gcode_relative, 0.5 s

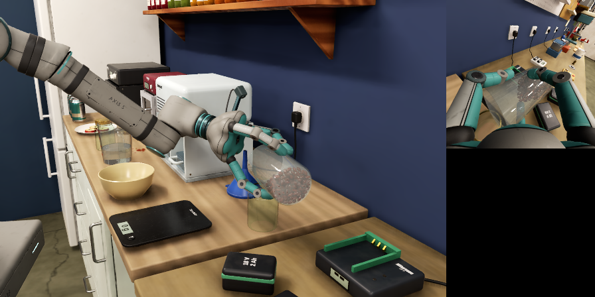R 729 7 207, 76 -61 -21, -65 -73 -23, 73, tips 0 -26 176, 22 14 177, -75 43 178. Camera 498 -809 488, 12 95 -30, 99 -13 -1

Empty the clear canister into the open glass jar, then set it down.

G91 G1 X-1.4 Y12.4 Z2.6 A-8.2 B-0.8 C-0.2 S55.9
M100 (thumb) 2.0 5.9 -2.2
M100 (index) -2.7 -11.2 -4.0
M100 (middle) 2.3 -4.6 0.0
